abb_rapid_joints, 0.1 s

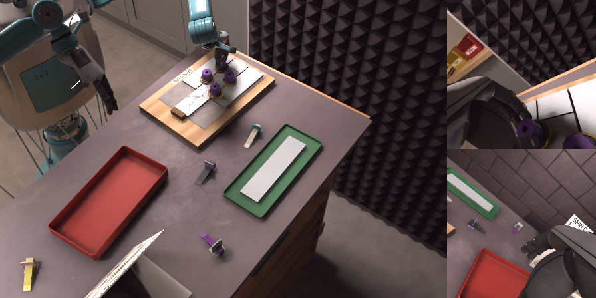R joints 128 18 -80 96 -99 98 -103, 508 -28 250, 0 0 -100, 100 0 0, 96, tips 15 -12 123, 21 106 124, 4 106 125. L joints 128 51 -121 95 92 -114 158, 477 409 66, 0 1 -100, 53 -85 -1, 20, tips 15 -29 124, 24 -64 125, 6 -64 124. Torso joints 226. Base. Camera 1371 -375 1130, -47 40 -79, 69 73 -3
T_ROB_R: MoveAbsJ [128.4,17.6,-79.6,96.0,-98.9,98.1,-103.1], vmax, fine, tool0;
T_ROB_R: g_MoveTo 96.0;
T_ROB_R: Set_thumb [15.0,-12.0,123.1];
T_ROB_R: Set_index [21.2,105.6,124.3];
T_ROB_R: Set_middle [4.0,106.3,125.3];
T_ROB_L: MoveAbsJ [127.8,50.9,-120.5,94.7,92.2,-114.5,158.1], vmax, fine, tool0;
T_ROB_L: g_MoveTo 20.4;
T_ROB_L: Set_thumb [15.4,-29.0,123.7];
T_ROB_L: Set_index [23.6,-64.4,125.0];
T_ROB_L: Set_middle [6.0,-64.3,124.3];
Set_torso [226.1];
Set_base [0.0,0.0,0.0];

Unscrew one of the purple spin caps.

T_ROB_R: MoveAbsJ [128.4,17.6,-79.6,95.9,-98.9,98.1,-103.2], vmax, fine, tool0;
T_ROB_L: MoveAbsJ [128.1,51.8,-120.6,96.6,90.4,-113.8,155.0], vmax, fine, tool0;
T_ROB_L: g_MoveTo 21.4;
T_ROB_L: Set_thumb [15.4,-28.3,123.6];
T_ROB_L: Set_index [23.6,-65.3,125.0];
T_ROB_L: Set_middle [6.0,-65.3,124.3];
